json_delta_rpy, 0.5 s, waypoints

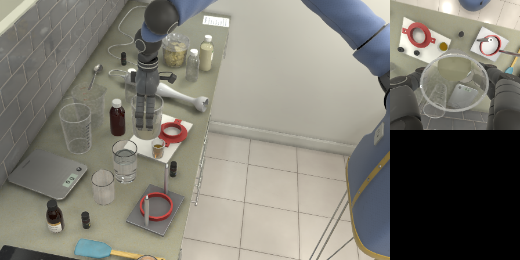R 826 -118 1160, 0 0 -100, -15 99 0, 88, tips 0 -58 176, 15 52 178, -15 53 178. Base. Camera 559 892 2022, 8 -75 -66, -98 -18 8

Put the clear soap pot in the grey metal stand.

{"arm": {"position": {"x": -79.8, "y": 171.2, "z": -2.1}, "rotation": {"roll": 0.3, "pitch": 0.1, "yaw": 35.2}, "grip": 0.48, "thumb": {"thumb_x": 0.0, "thumb_y": 10.9, "thumb_z": -0.3}, "index": {"index_x": 0.0, "index_y": -9.4, "index_z": -0.8}, "middle": {"middle_x": 0.0, "middle_y": -8.7, "middle_z": -0.4}}, "base": {"forward": 0.0, "left": 0.1, "turn_left": 0.0}}
